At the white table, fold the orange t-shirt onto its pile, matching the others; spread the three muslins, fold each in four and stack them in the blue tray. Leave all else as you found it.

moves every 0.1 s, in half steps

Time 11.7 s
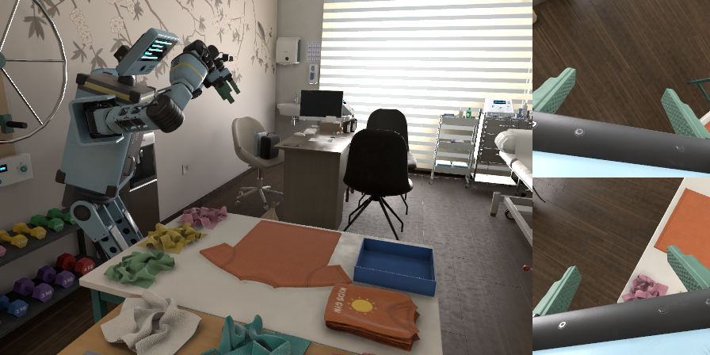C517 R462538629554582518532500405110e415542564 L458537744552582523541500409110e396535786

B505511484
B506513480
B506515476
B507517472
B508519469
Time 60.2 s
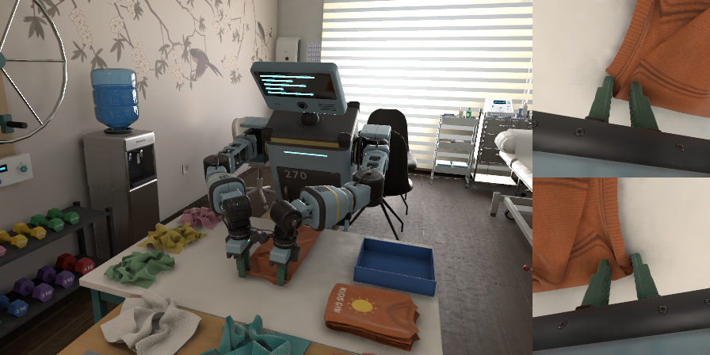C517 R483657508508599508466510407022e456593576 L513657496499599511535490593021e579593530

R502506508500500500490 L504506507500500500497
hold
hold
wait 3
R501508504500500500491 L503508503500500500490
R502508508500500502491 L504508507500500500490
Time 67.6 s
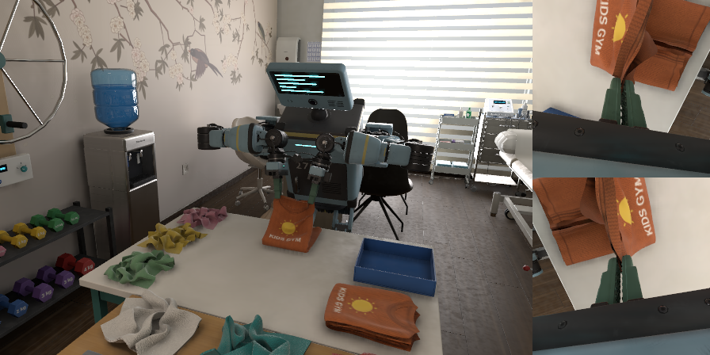C517 R510622580503595470465473411005e441575631 L541622569478595479532527591004e627575563

R514524538480500503500 L516524537484498510500
R514528538480502503500 L515528535482498511500
R513532536482502502500 L513532536484500510500
R513538536486500501500 L513538536488500509500
R512546532488500501500e500524498 L512546532489500507500e500524500
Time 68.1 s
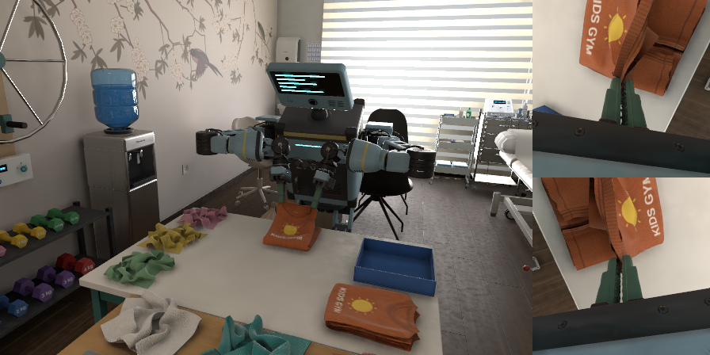C517 R514631591501589454465458416005e439580633 L545631579469589466528542586004e630580563

R511552528490500501500 L511552528491500506500e494528501
R510552522492500502500 L510552522493500504500
R506550517492500502500 L508552516493500504500
R505548511492500500500 L505548513495500503500
R504544509492502500500 L502542510495498503500
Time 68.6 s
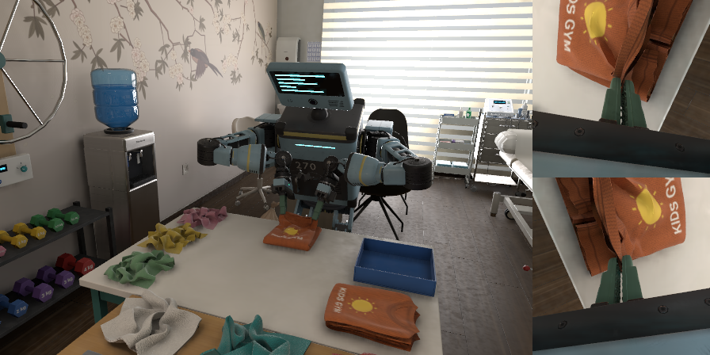C517 R516645596500585447465451420005e440589633 L547644584466585460526549583004e629589563

R501538506494502501490 L501538506495500503500
R500532502496500501500 L502532501495500503500
R500518500 L502520500
L500506500
hold
hold
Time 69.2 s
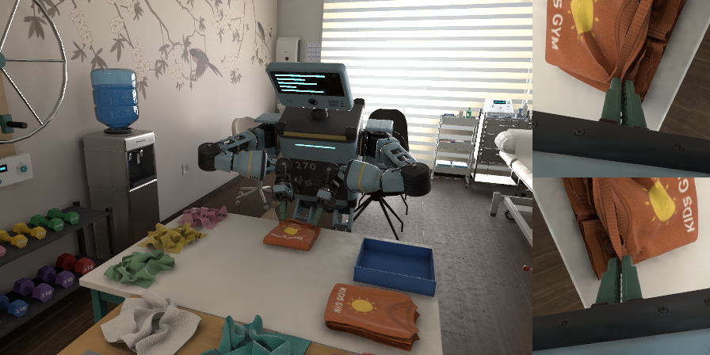C517 R516650596500584445465449421004e440595633 L547650585464583458525552582004e629595564

R500500500
R500500500498500500500
hold
hold
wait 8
R500498502500500500524 L500498502500500500524
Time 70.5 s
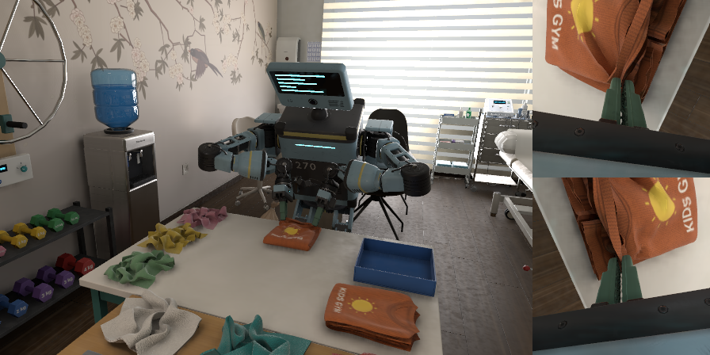C517 R516650596500583445465448422004e440595633 L547650585464583458525552582005e629595564

R500496502 L501496504
R500496502 L500496502
hold
hold
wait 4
R502500508506500500500 L504500507503500497500
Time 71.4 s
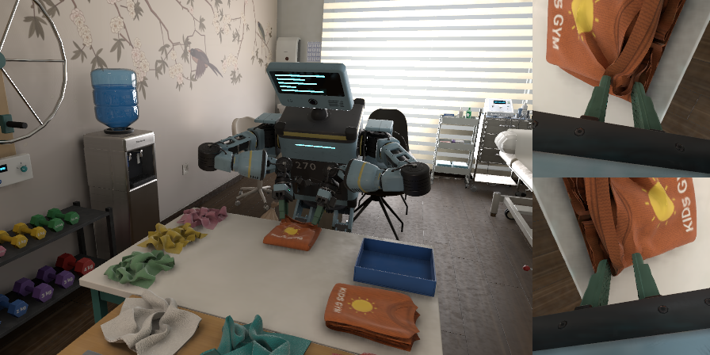C517 R516649597500583445465448422028e440595633 L547649585464583458525552582028e629595564

R506502515510500499500 L506502515509500494500
R509502518514500499500 L507502519513500493500
R510504522516500498500e504490493 L507504521514500490500e491490496
R508504523518500498500 L508504523516502488500
R508504525522498499500 L508502525516502488500
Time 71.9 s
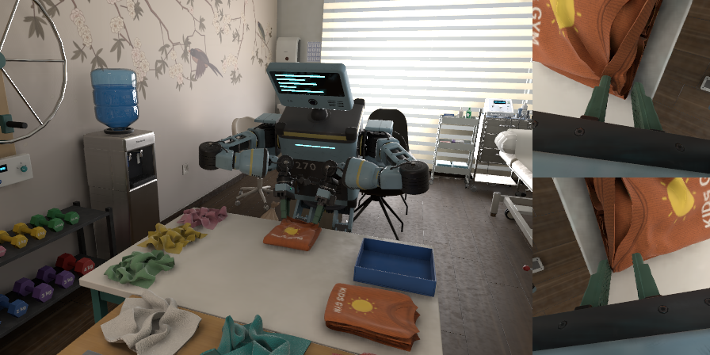C517 R518650602501590456465459416028e442593631 L549650590471590468529540587028e627593563

R508502523522498499500 L508502525517500487500
R507500521522500499500 L510502522519500487500
R507494519520500499500 L507496519516500488500
R506486517516500498500 L506486515512500491500
R505478511512500499500 L505476511509500494500
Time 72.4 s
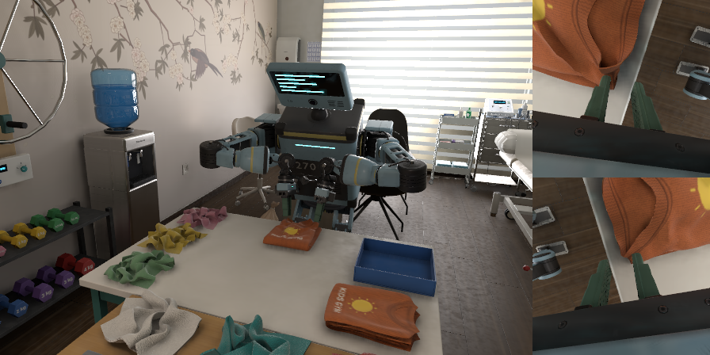C517 R520649608503597474465477409028e443591630 L551649596481597482533523592028e625591563

R501472506508500500500 L503470505507500494500
R499472494 L499472494
R493478481 L493478481
R489484474 L489484474
R489488474 L489488474
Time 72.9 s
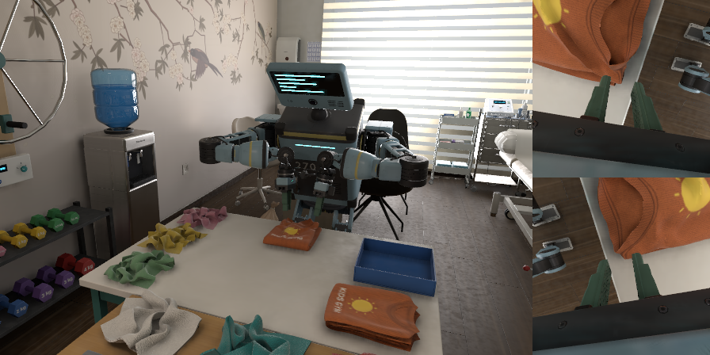C517 R519642605503597478465480409028e442587630 L550642594484598485533520592028e625587563

R494494485 L494494483
R499498494
hold
hold
R500506498500500502529 L500506498500500498530
R499514496502500501500 L497514497
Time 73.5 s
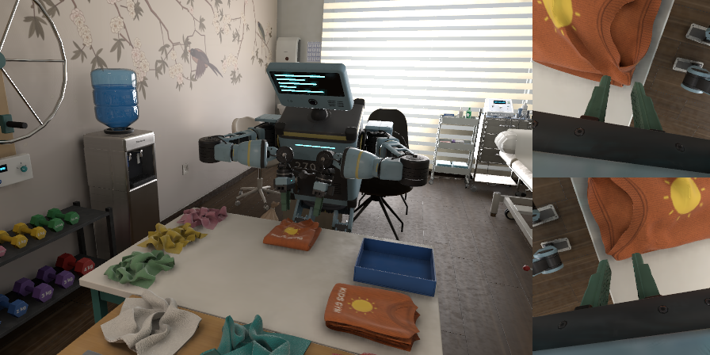C517 R518642603502598478465480409028e442586630 L549642591484598485533520592029e625587563

R499520494504500501500 L497520495501500498500
R496524493503500503500 L497524495501500496500e492504500
R499526494503500503500 L495526495501500496500
R499528496505500503500 L495528495501500496500
R499530496503500503500 L499528496501500496500
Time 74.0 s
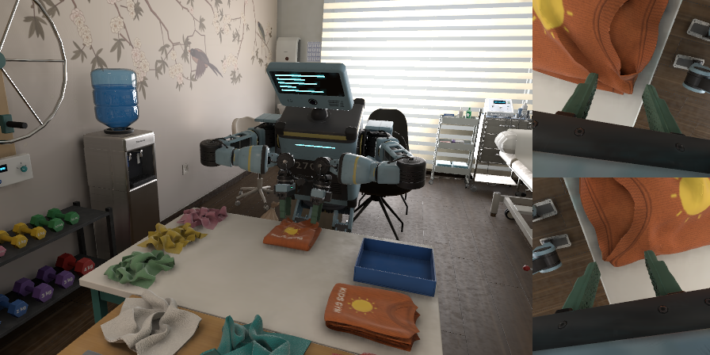C517 R518649601500598482465483408057e444590629 L548649590488598486534517592058e623589563

R500528498e505510497 L500528498499500496500
R500526500500500502500e503506497 L500528500
R500524500 L500524500
R500520500 L500520500
R500516500 L500518500500500498500
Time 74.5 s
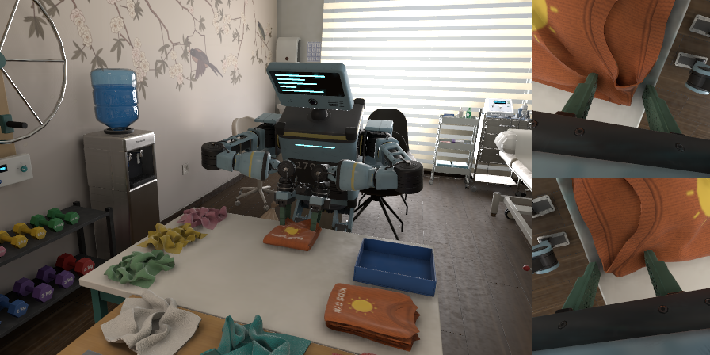C517 R518655601498598482466483408057e445593628 L548655590490598485534517592058e622593563

R500510500
R500508500 L500510500
hold
hold
R496508493497502503485 L498510492495500503485
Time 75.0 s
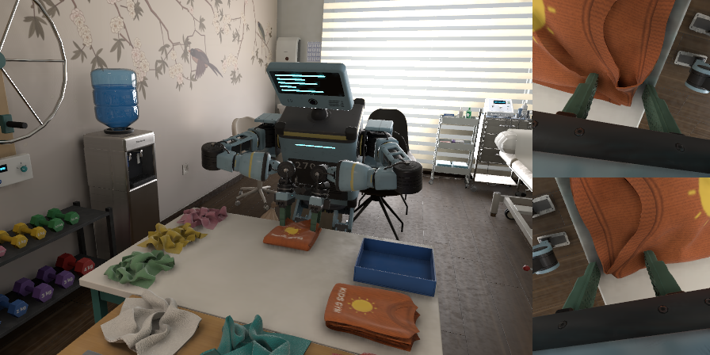C517 R518656601498598483466483408057e445593628 L548656590491599486534517592057e621593563

R495508487493502504500 L495508487493498504500
R494506483 L494510485493498504500
hold
L496508491
hold
hold
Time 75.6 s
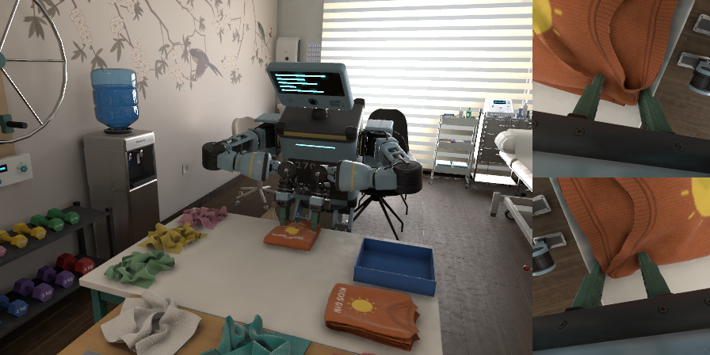C517 R517656600497598481465481408043e445593628 L548656589490598483534519592044e622593563

hold
R494506485488500503490 L494508483489500505490
R493506479483500504490 L490508478484500508490
R493508479486500503490 L494508483487500505490
R495510487494500501490 L494508485493498504490
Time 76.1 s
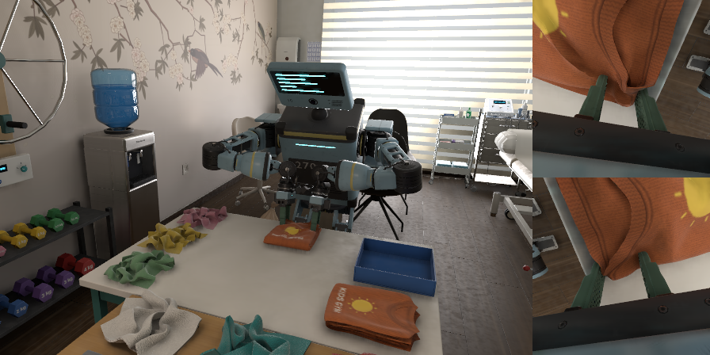C517 R517655599495597475466474409043e445593628 L547656587488596476533527590027e621593563

R495510487496502501490 L494510485497498503490
R495510487494502501490
R497508495496500501490
R497508495498500500490
hold
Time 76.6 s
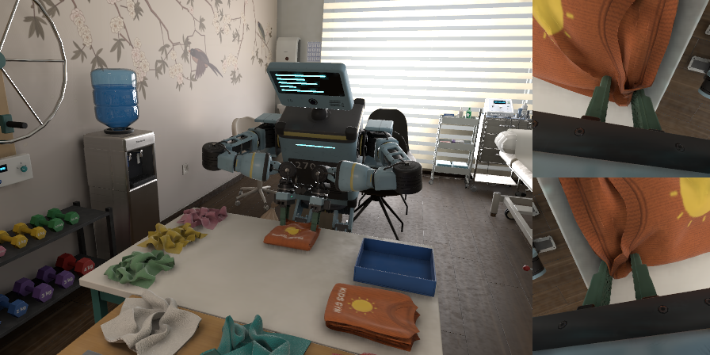C517 R516656598494596474466473410025e445593628 L547656587487596477533526591027e621593563

R499506494
hold
R499506494498500500500
hold
R500502498500500500503 L500502498500500500500
hold
R500502498
hold
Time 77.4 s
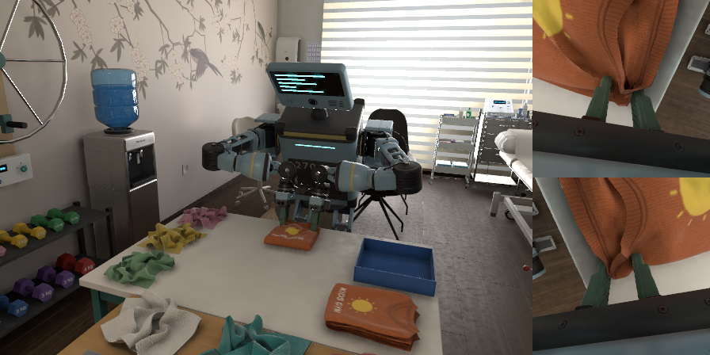C517 R516656598494596474466473410028e446593628 L547656587488596477533526591026e621593563

hold
R500508498509500496497 L500506498508500498500
R500512498515500492500 L497510497516502496500
R499510496511500495500 L498510499512502497500
hold
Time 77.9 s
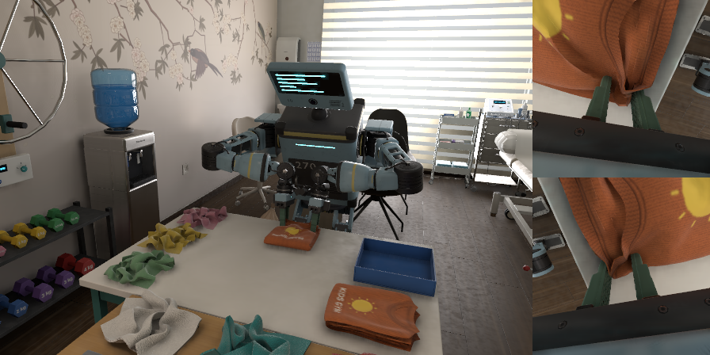C517 R516656598497598481465481408026e445593628 L547656587489598483534519592026e622593563

L500508498
hold
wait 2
R499508494500500498490 L497510495502500500490
R498510490500500500490 L496510491502500500490
R497510488500500500490 L498510490502500500491
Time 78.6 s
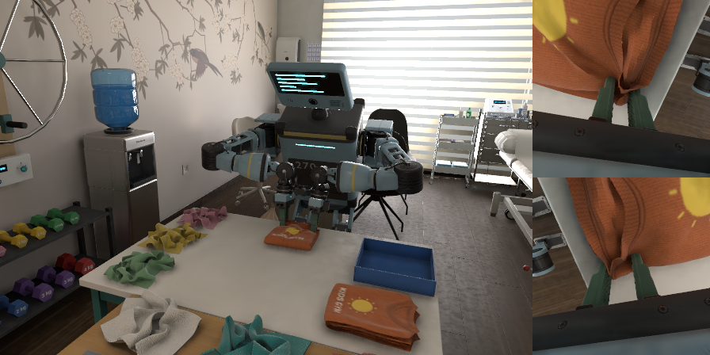C517 R516656598497598482465482408027e445593628 L546656586489598483534519592017e622593563

R495510487 L499510494502500500492
L499510494500498500492
L501510498501500498494
R500510500500500500491 L502510500501500498495
R500510500500500500491
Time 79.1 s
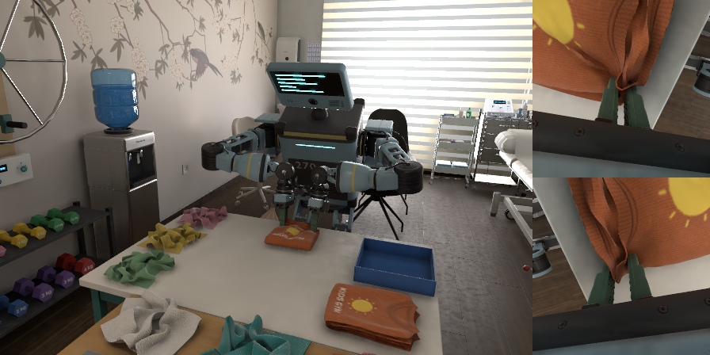C517 R516656596497598480465480408016e445593629 L546656585489598483534520592009e622593563

R500510502502500500492
R500510502502500500494
R500510502502500500495
hold
hold
R500502502504498499500 L501502498504500499500
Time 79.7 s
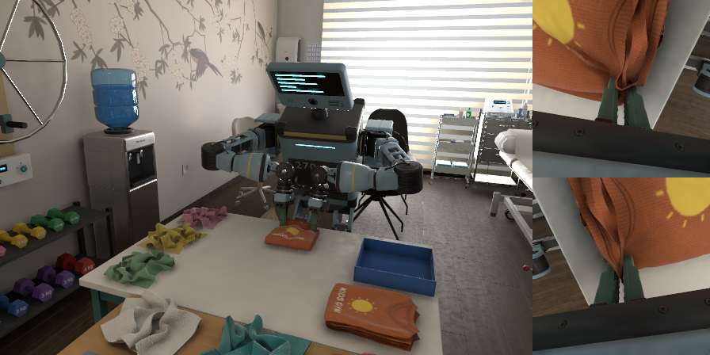C517 R516656596497598479465480409007e445593629 L546656585489598483534520592009e622593563

R498492500506498499500 L501490496
R497480497 L500478494504500499500
R499468496503500497500 L499470494504500499500
R499462496503500497500 L497466495504500501500
R497464495503500497500 L497464495504500501500
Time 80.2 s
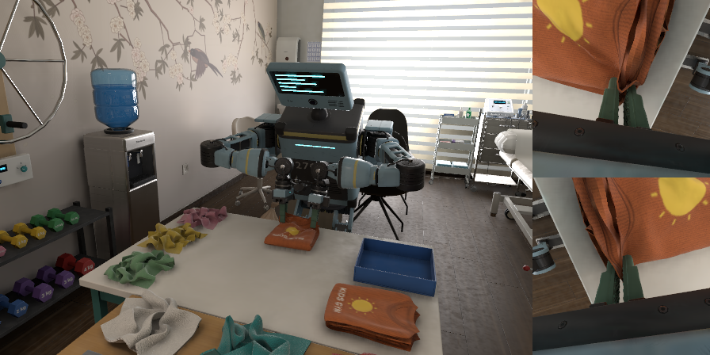C517 R515650595499598483465483408006e444590629 L546650584489598486534517593008e623590563

R499470494 L499468494
R499476496501500498500 L499476496502500500500
L500488498502500500500
hold
R500500500 L500500500
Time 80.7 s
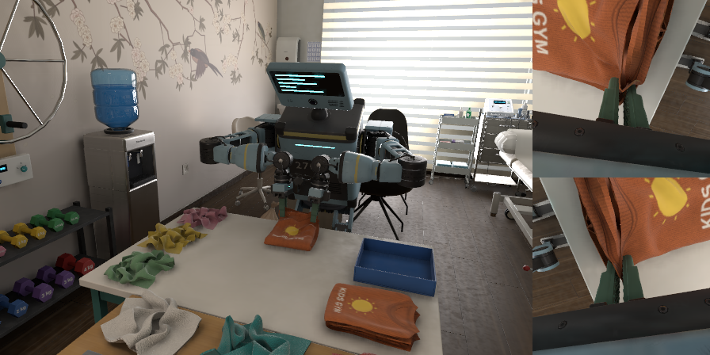C517 R515645594501599484465485408006e443587629 L545645583489599488534515593008e624587563

hold
R500498500 L500498500
R497488495 L497488495
R494474485498500500500e498480500 L495474487498500500500
R493464479e496472501 L493464479499500502500
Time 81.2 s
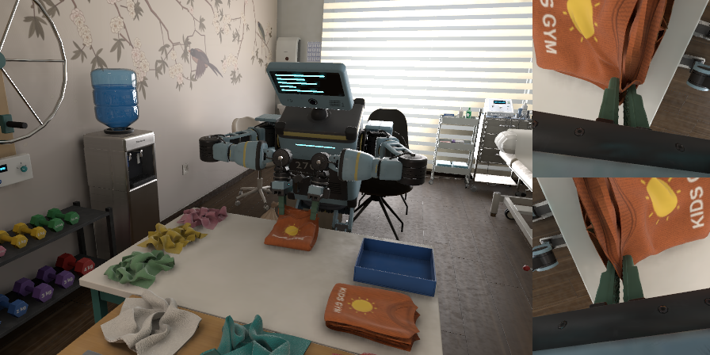C517 R514641592501599483465484408006e443585629 L545641581489599487534516593008e624586562

R492458477498500500500 L492458475499500502500
R489456474496500501500 L491456471499500502500
R488454468 L488454468497500503500e500468500
R486452462496500499500 L487452464497500503500
R486450460496498499500 L484450461497500503500
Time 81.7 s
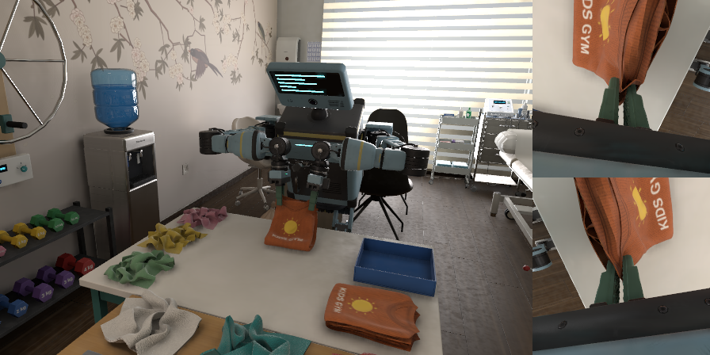C517 R511628583501598480465481408006e443578629 L541628572486598485533519592008e624578562

R482450453494500501500 L482450453497500503500
R478452446 L479452448496500501500
R477456440496500501500 L477454440494500501500
R476456438494500501500e511476493 L476456438494500501500
R481454447494500501500e513472493 L481456447494500501500
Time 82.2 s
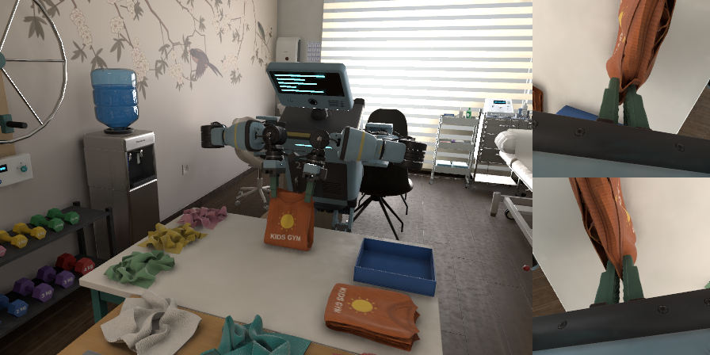C517 R505615568500597476465477409006e445572628 L536615556485597481533523592008e621573563

R486452462495500503500 L486450460495500503500
R492448477495500503500 L492446475
R497444486 L495444487496500501500
R496442493496500501500 L496442493494500501500e498464507
R497442495494500501500 L497442495
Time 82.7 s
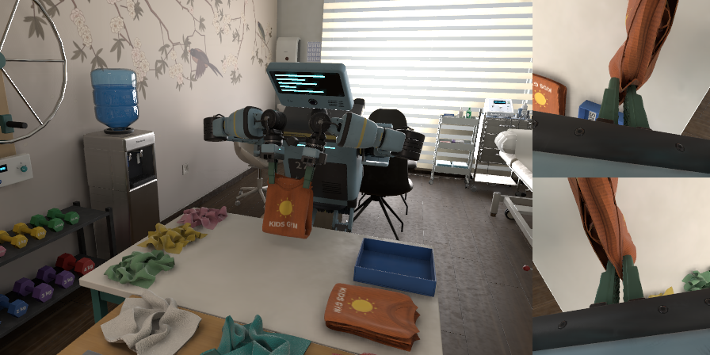C517 R503600562498596472466473410006e448565627 L534600551483596477533527590008e618565564

R499444496 L499444496496498501500
R499448496 L500448498
R499454496498500500500 L500452498499500502500
R500462500496500501500e505474505 L500460498
R500476500 L500478498498500500500
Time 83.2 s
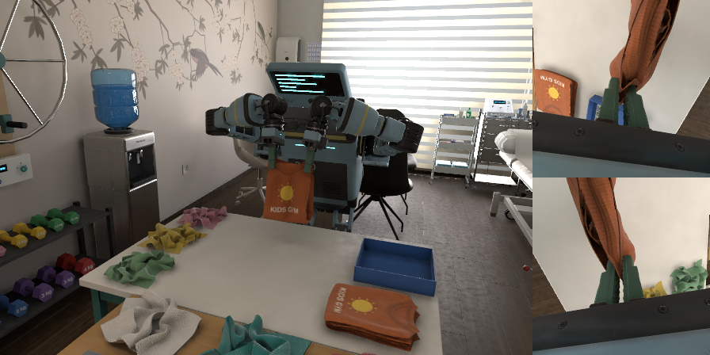C517 R503587562498595469466470411006e450558627 L533587550482595476532529590008e617558565

hold
L500500500
hold
hold
hold
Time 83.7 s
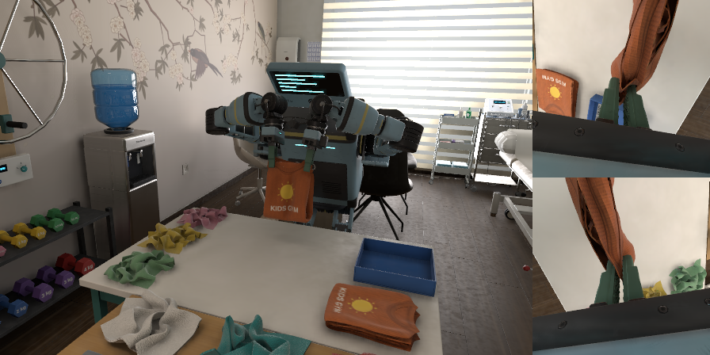C517 R503587562498595469466470411006e450557627 L533587550482595475532529590008e617558566

hold
hold
B500502500
B500504499
B500507499
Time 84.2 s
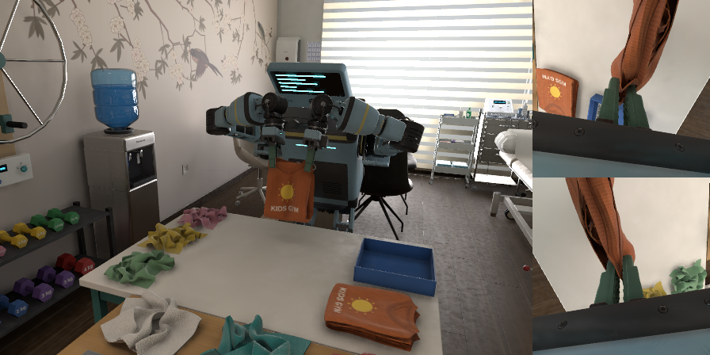C517 R504587561498595469466470411006e451557627 L534587550482595475532529590008e617558565

B499510499
B499513498
B499516498
B500518498
B500520497
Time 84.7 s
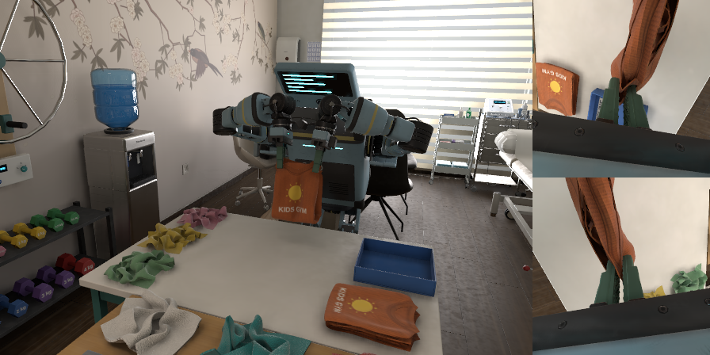C517 R511587559497595469465470411006e458557626 L541587548482595475533529590008e624558563

B499522496
L500500500 B499525496
B499527497
B499529497
B498530496
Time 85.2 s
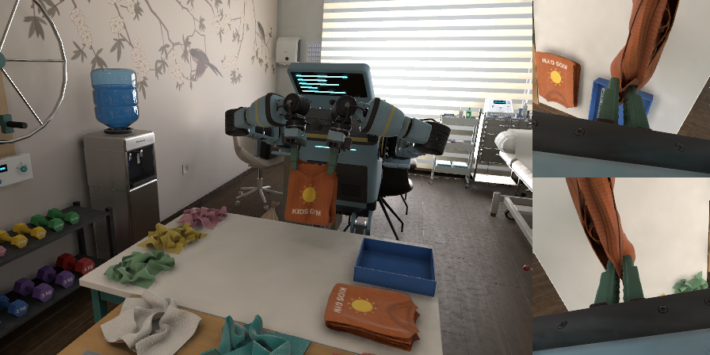C517 R523587555497595469464470412006e470557623 L553587543482595476534529589008e635558557

B498532495
B499534495
B499535495
B499536495
B499537495
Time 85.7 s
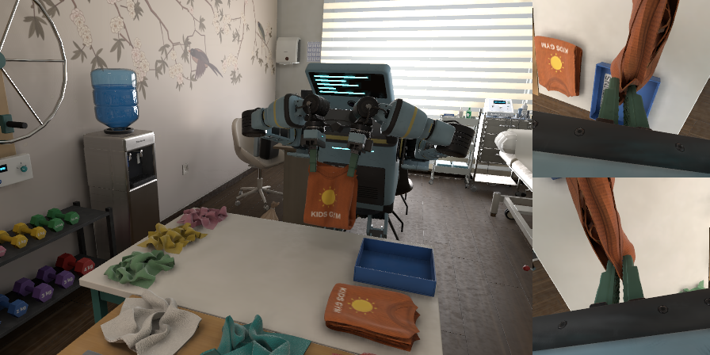C517 R539587550496595469462470412006e487557619 L568587537481595476536529589008e651558550

B498538495
B498539495
B499540494
B499540494
B498539495
